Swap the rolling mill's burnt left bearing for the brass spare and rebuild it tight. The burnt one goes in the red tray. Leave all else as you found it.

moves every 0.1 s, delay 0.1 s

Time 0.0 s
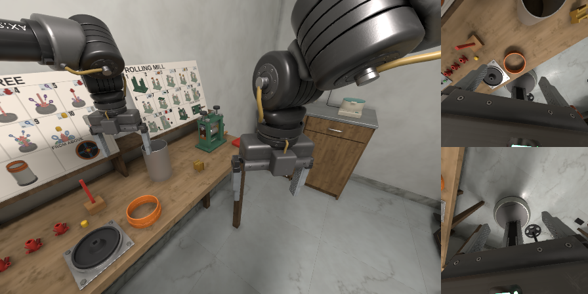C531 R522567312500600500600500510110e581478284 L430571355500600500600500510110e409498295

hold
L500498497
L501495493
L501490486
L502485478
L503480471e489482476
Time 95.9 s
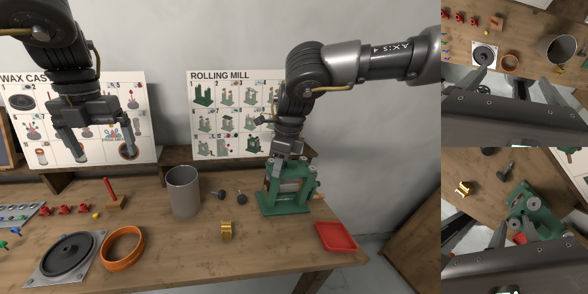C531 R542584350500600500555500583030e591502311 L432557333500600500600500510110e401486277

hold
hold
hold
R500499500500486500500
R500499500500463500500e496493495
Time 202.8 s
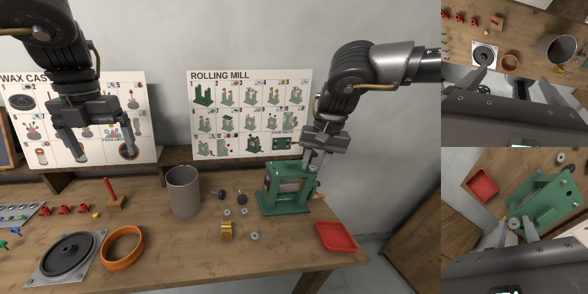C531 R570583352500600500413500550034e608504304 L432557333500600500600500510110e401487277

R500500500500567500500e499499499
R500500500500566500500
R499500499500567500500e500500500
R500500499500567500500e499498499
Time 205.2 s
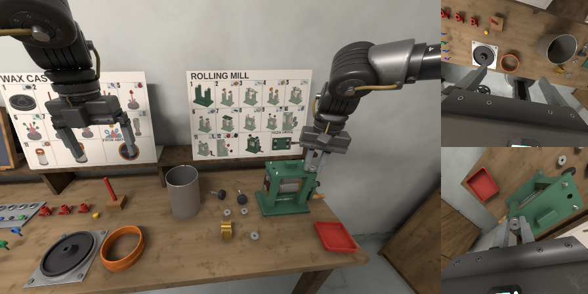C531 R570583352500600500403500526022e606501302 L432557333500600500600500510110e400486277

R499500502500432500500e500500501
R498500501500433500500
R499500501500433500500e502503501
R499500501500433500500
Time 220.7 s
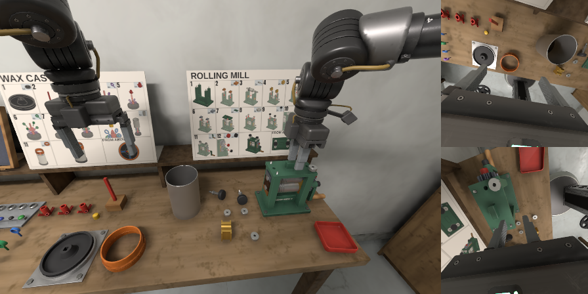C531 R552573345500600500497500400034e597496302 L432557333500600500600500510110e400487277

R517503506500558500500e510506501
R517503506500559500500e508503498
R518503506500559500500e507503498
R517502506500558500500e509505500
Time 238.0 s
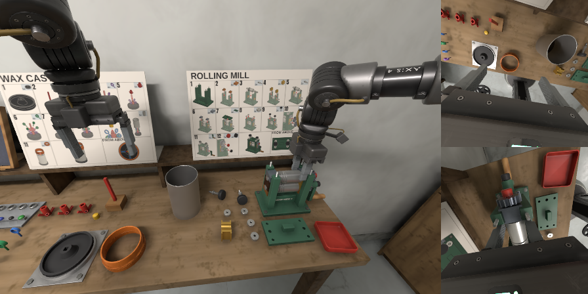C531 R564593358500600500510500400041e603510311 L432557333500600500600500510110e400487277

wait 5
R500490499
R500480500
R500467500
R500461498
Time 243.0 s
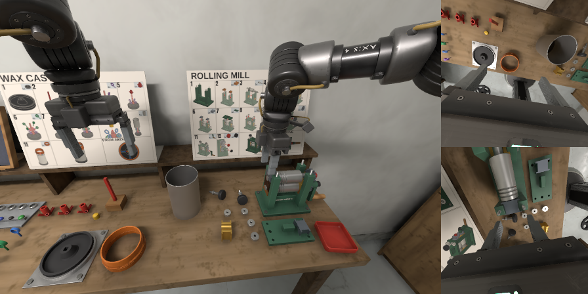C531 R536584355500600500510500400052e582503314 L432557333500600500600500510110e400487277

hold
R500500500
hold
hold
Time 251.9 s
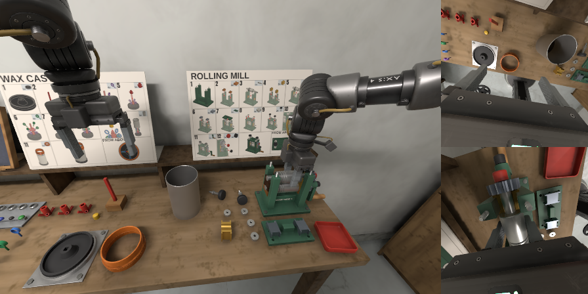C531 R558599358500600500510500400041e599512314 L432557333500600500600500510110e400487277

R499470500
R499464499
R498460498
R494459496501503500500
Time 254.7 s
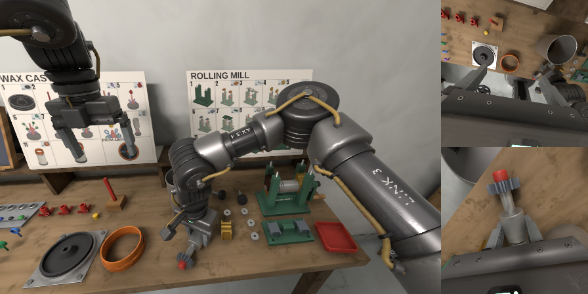C531 R483626322500600500409500541041e539531328 L432557333500600500600500510110e400487277

hold
hold
hold
hold
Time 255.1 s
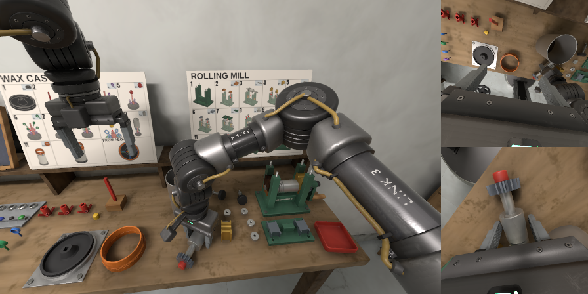C531 R483626322500600500409500541056e539531328 L432557333500600500600500510110e400487277

R500500500
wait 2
R500496500
R500490500
R500480500
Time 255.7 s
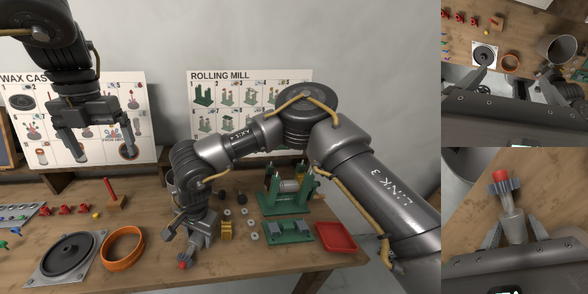C531 R483626322500600500409500541056e539531328 L432557333500600500600500510110e400487277

R501472500500499500487
R506459503500496500500
R514449507500492500500
R525445514500488500500
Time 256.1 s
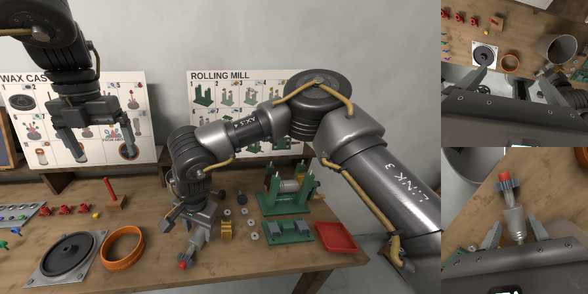C531 R484616322500600500408500539050e541524326 L432557333500600500600500510110e401487277

R534447519500485500500
R542453525500483500500e544466485
R546458527500483500500e543468483
R549463528500483499500e541467478
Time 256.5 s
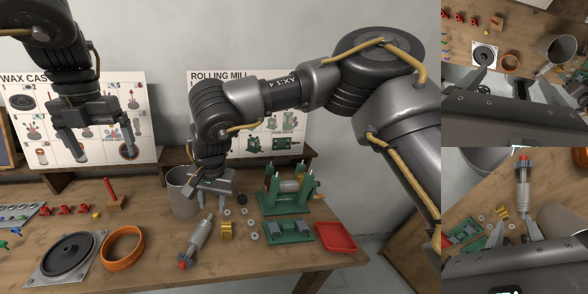C531 R498593331500600500402500519043e560507319 L432557333500600500600500510110e400487277

R551466529500483499500e538471477
R552470530500484500500e535479480
R553474530500485500500
R555482532500490500500
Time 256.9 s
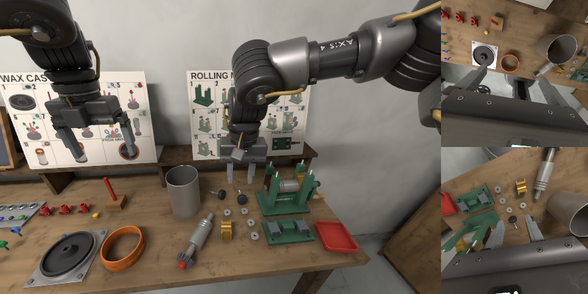C531 R518580342499600500400499496043e575498312 L432557333500600500600500510110e401487277

R554493531
R547511527
R536528521
R522540513500500499500
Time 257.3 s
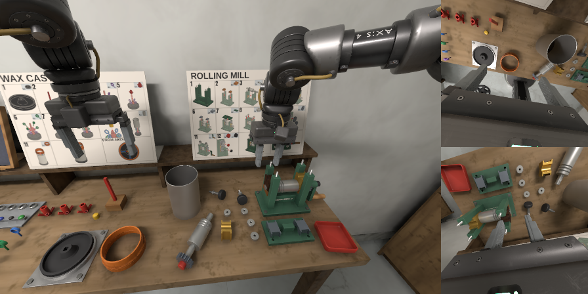C531 R537580353499600500401499490043e585501312 L432557333500600500600500510110e400487277

R511543507
R504536502
R501526500
R500517500
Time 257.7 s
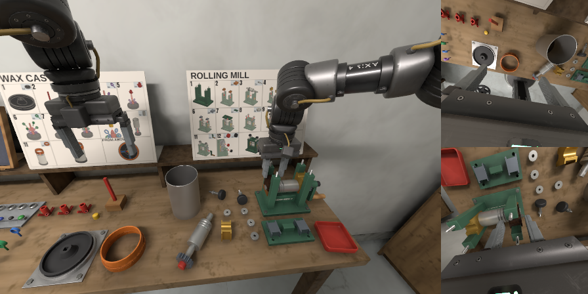C531 R542594356500600500401500490043e588508316 L432557333500600500600500510110e400487277

R500512500
R500508500
R500505500500500500460
R499502500500500500460
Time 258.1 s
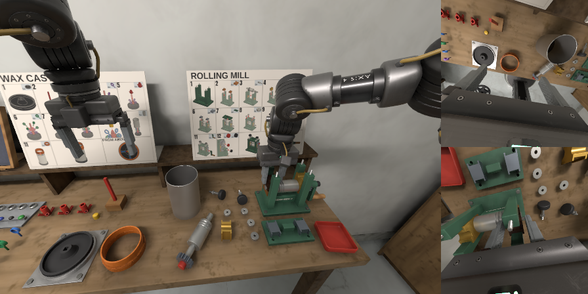C531 R542599356500600500401500490043e589511318 L432557333500600500600500510110e400487277

R500501499500500500460
R500500500500500500468
R500500500
hold
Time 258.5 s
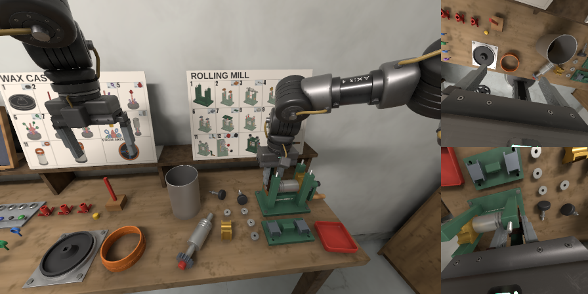C531 R542600356500600500401500490030e589512319 L432557333500600500600500510110e401487277

hold
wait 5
R500494500
R500487500
R500475500
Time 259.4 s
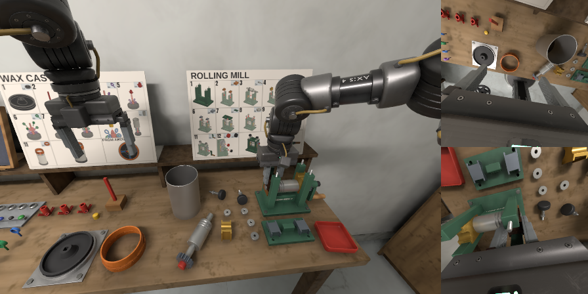C531 R542599356500600500401500490030e588511318 L432557333500600500600500510110e400487277

R500467499
R500462499
R500460499
R500461500
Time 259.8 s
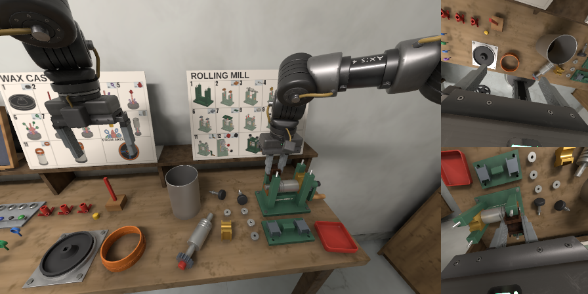C531 R542587356500600500401500490030e588506315 L432557333500600500600500510110e400487277

R501462499
R506469495e497479482
R513478490e506480479
R526495480500502500500e526489479
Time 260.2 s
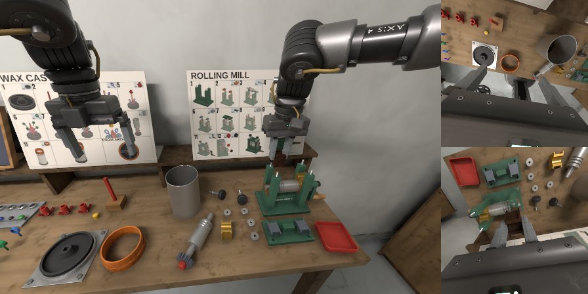C531 R543574355500600500401500490030e586498309 L432557333500600500600500510110e401487277

R537510472500504500500e544501482
R545524467500505500500e555512483
R548531466500504500500e556518483
R546535466500504500500e555525484
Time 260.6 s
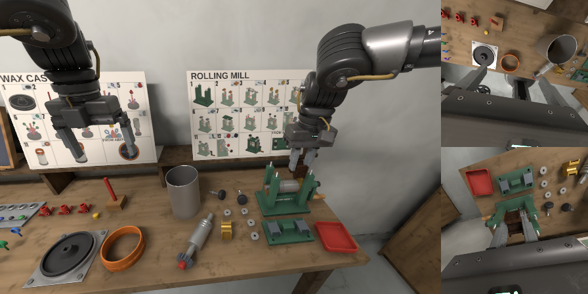C531 R557579344500600500400500495030e600497302 L432557333500600500600500510110e400487277

R544537466500505500500e553530485
R543540467499505500500e550533485
R542542469499505500500e545533484
R536544473499504500500e537532487
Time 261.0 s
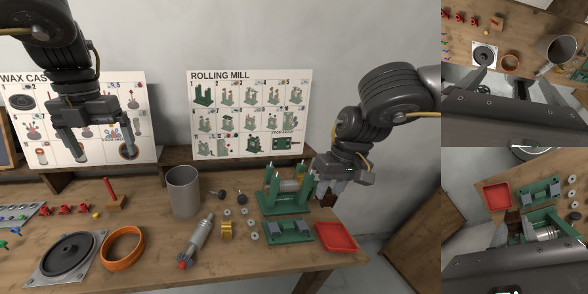C531 R575594331500600500400500501030e621508296 L432557333500600500600500510110e400487277

R528542478500504500500e529530490
R517533486
R508522493
R502510498
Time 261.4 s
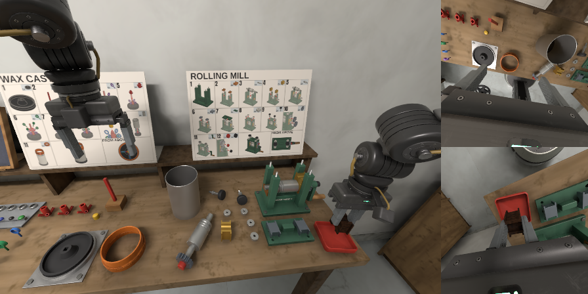C531 R585610324499600500400499505030e633520292 L432557333500600500600500510110e400487277

hold
hold
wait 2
R499502501
R499507501
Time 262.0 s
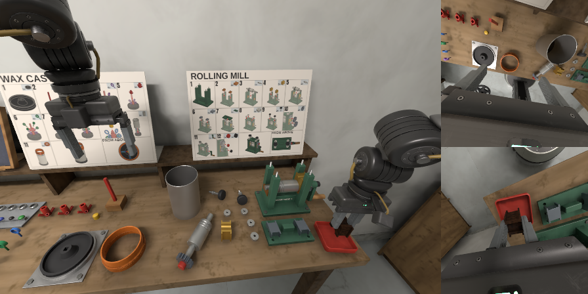C531 R585611324500600500400500505030e634522292 L432557333500600500600500510110e400487277

R499513502
R500516502
R500516501e501514507
R500514500e502516506
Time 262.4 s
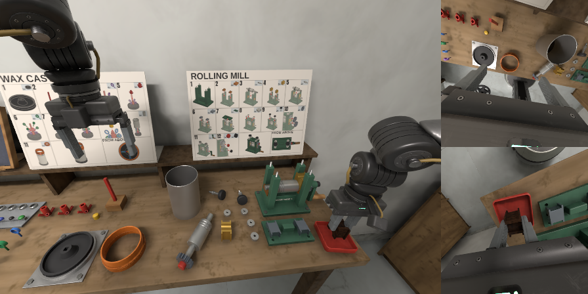C531 R585616325500600500400500505030e634525294 L432557333500600500600500510110e400487277

R500510499e502513504
R500506500500501500513
R500503500
R500502500500500500500
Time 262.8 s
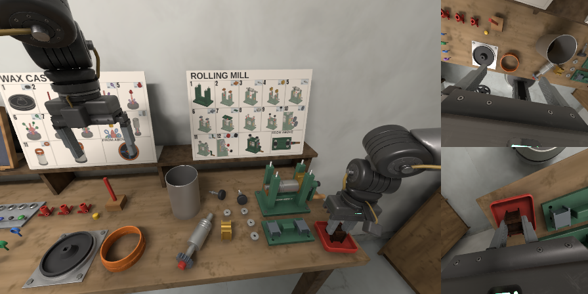C531 R585620325500600500400500506030e634529296 L432557333500600500600500510110e400487277

hold
R500500499
hold
hold
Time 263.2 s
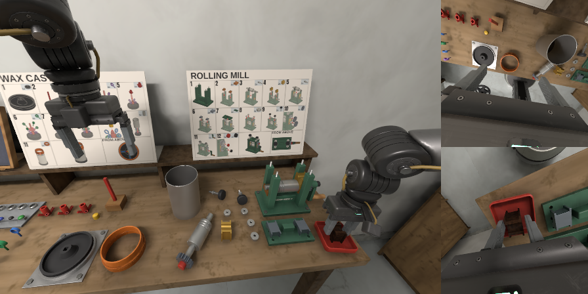C531 R585621325500600500400500506043e634529296 L432557333500600500600500510110e400487277

hold
hold
R500496500
R500491500
R500483500
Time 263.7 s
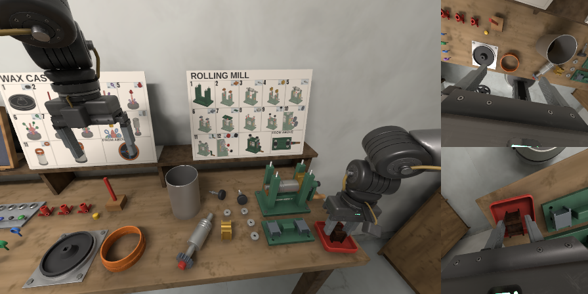C531 R585620324500600500400500506043e634529296 L432557333500600500600500510110e400487277

R498476500
R490473500
R479473500
R461479501e470473517
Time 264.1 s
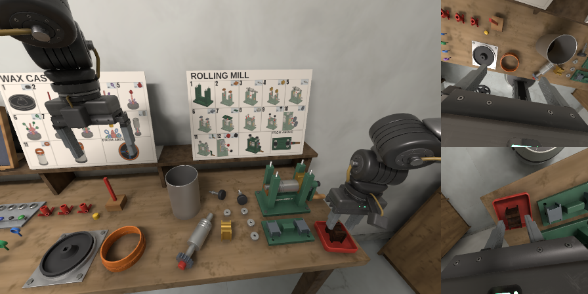C531 R584612325500600500400500506043e634525294 L432557333500600500600500510110e400487277

R447485502500499500500
R438492502500498500500
R434497501500498500500
R434501501500498500500e440486534
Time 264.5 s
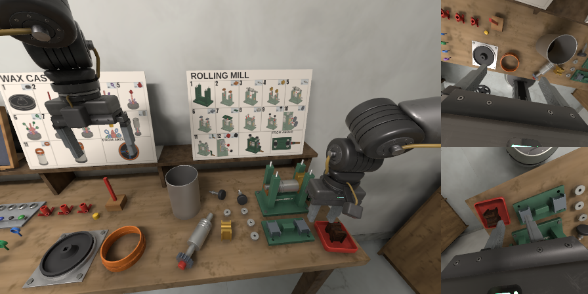C531 R566606325500600501400500505043e620515303 L432557333500600500600500510110e401487277

R434503501e437489531
R434504501500498501500e437493527
R433505501
R433505501500498501500
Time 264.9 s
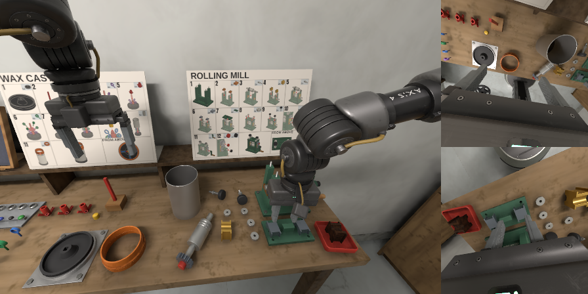C531 R540607325501600500400501502043e595511316 L432557333500600500600500510110e400487277

R435504501
R439504501500499500500e439502510
R447504501500499500500
R461503501
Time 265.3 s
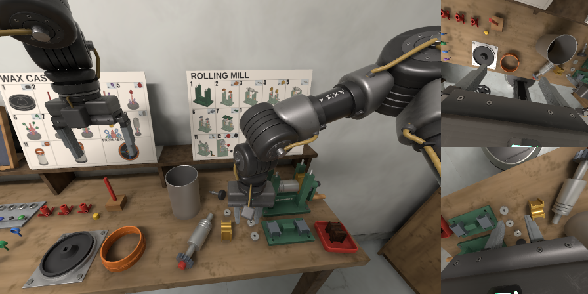C531 R515608326501600500400501500043e571512322 L432557333500600500600500510110e400487277

R475502501
R489501501
hold
hold
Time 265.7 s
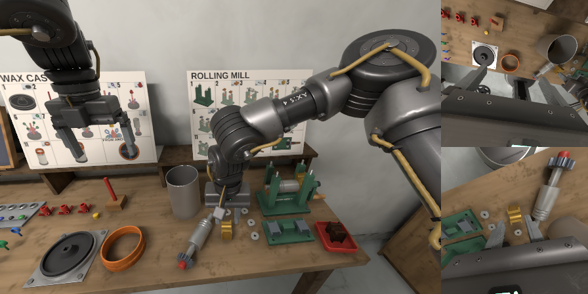C531 R504609326501600500400501500043e559513323 L432557333500600500600500510110e401487277

hold
hold
R500502500
R500506500
R501512500
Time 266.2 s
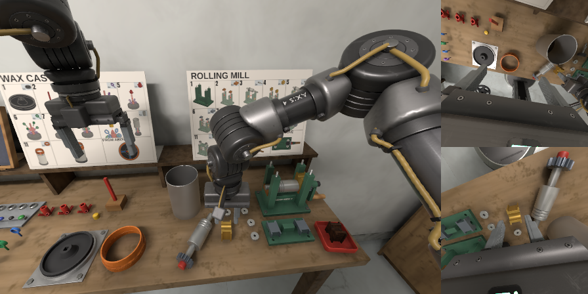C531 R503609326500600500400500500043e559513323 L432557333500600500600500510110e400487277

R501516500
R501519500500501500500
R500520500
R500517500
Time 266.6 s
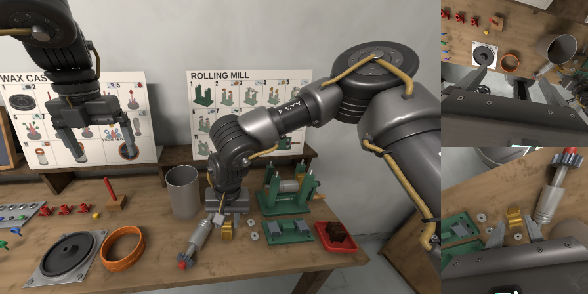C531 R504615326500600500400500500043e558517325 L432557333500600500600500510110e400487277

R500513500
R500508500
R500505499
hold
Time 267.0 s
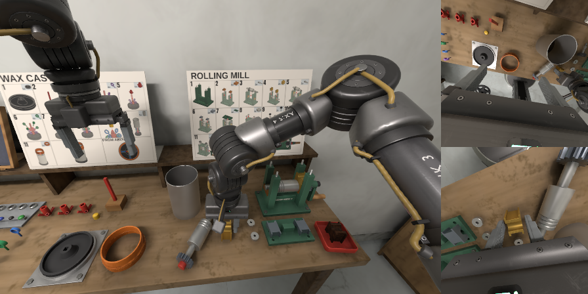C531 R504621326500600500400500501043e557521327 L432557333500600500600500510110e400487277

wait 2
R500500500500500500460
R500500500500500500460
R500500500500500500460
R500500500500500500464
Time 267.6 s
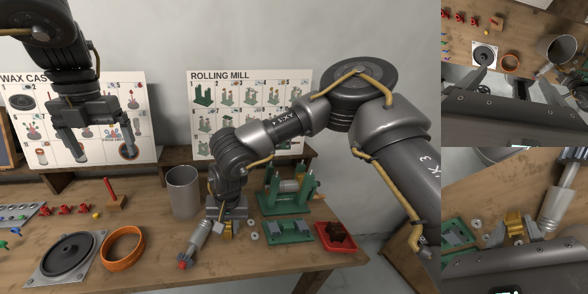C531 R503621326500600500400500501030e557521327 L432557333500600500600500510110e400487277

hold
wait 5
R500495500
R501489500
R502475501500499500500e507480491
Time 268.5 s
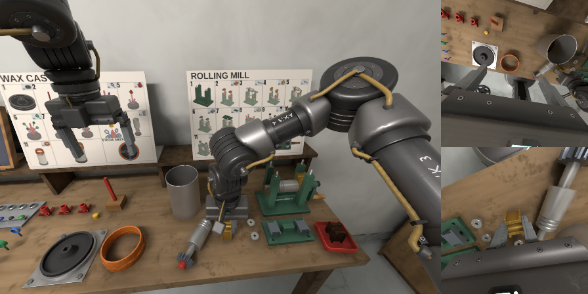C531 R503621326500600500400500501030e557521327 L432557333500600500600500510110e400487277

R506463503e513472486
R512450509500498500500e521466482
R520446515500498500500e528467480
R527446522500497500500e532469478
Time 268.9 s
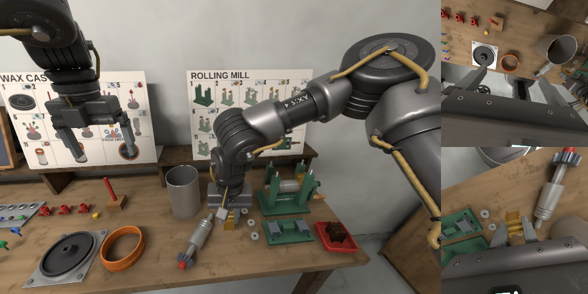C531 R506608328500600500400500499030e562512323 L432557333500600500600500510110e401487277

R533450526500497500500e533473478
R537454528500497500500e531477479
R538457529500497500500e526480480
R540460531500497500500e522483481
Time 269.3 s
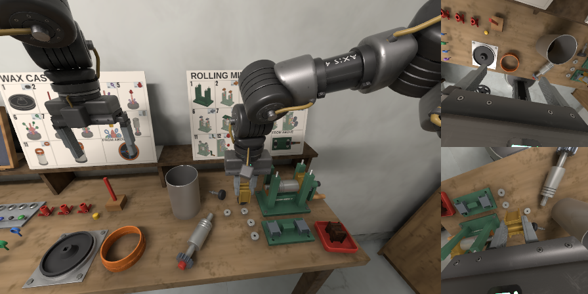C531 R518589337500600500400500495030e574501315 L432557333500600500600500510110e400487277

R542463532500497500500e517485482
R540470531
R537479528501498499500
R528495521
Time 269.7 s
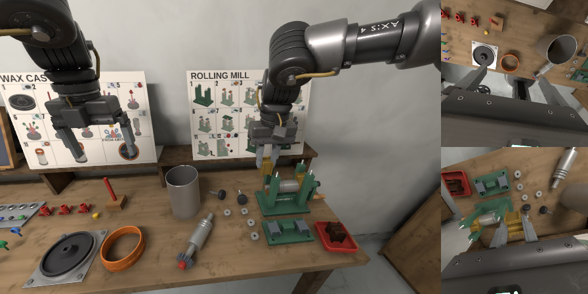C531 R533575349499600499400499491030e582496308 L432557333500600500600500510110e400487277

R518508514
R508518507
R503520503500500500500
R500514500
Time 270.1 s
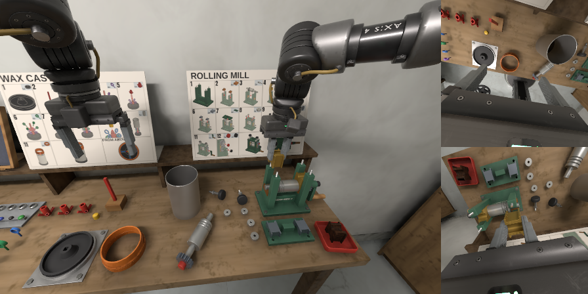C531 R542576355500600500400500490030e584497309 L432557333500600500600500510110e400487277

hold
hold
hold
hold
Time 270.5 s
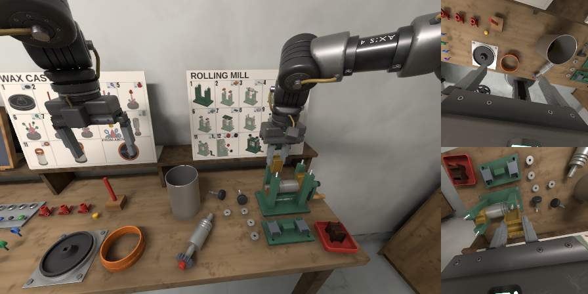C531 R542580356500600500400500490030e585499310 L432557333500600500600500510110e400487277

hold
hold
R500504499
R500508499
R500510499
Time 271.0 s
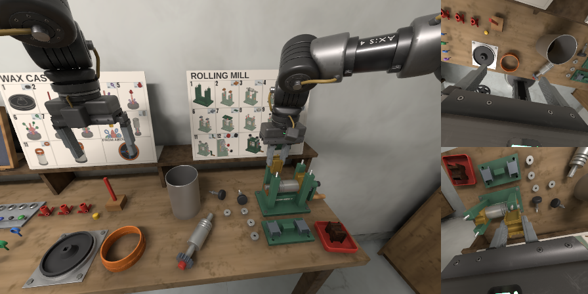C531 R542581356500600500400500490030e585499310 L432557333500600500600500510110e400487277

R500507500
R500503500
hold
R500499499
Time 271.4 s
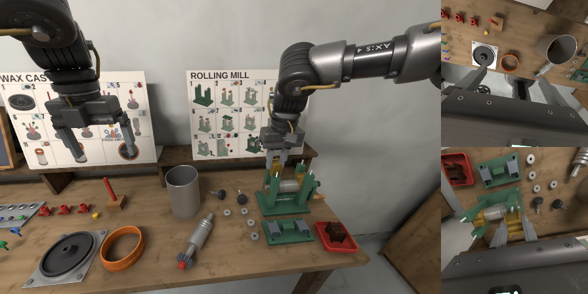C531 R542584356500600500400500490030e586501312 L432557333500600500600500510110e400487277

hold
hold
R500504500
R500510500
R500518500
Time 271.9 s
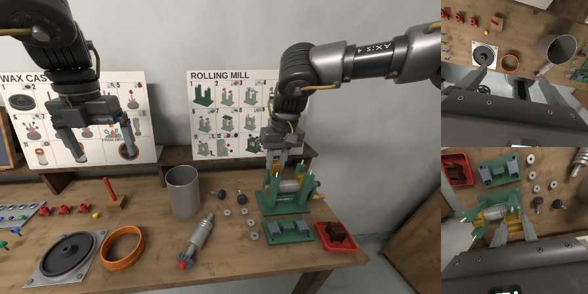C531 R542584356500600500400500490030e586502312 L432557333500600500600500510110e400487277

R500523500
R500525500
R500524500e502511508
R500520500e501509506
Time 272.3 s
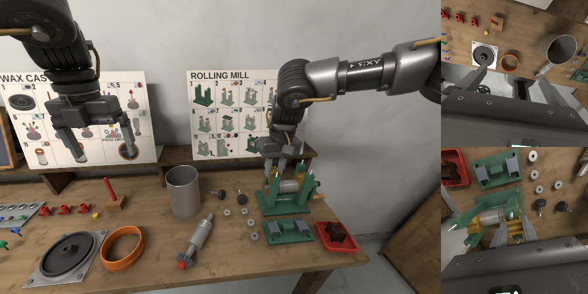C531 R542593356500600500400500490030e587506315 L432557333500600500600500510110e400487277

R500515499e501507505
R500510499e501505503
R500505499
R500502500
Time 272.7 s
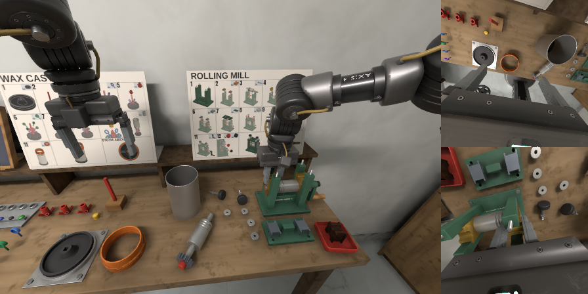C531 R542600355500600500400500490030e588510317 L432557333500600500600500510110e400487277

R500500500
hold
hold
R500501500500500500513
hold
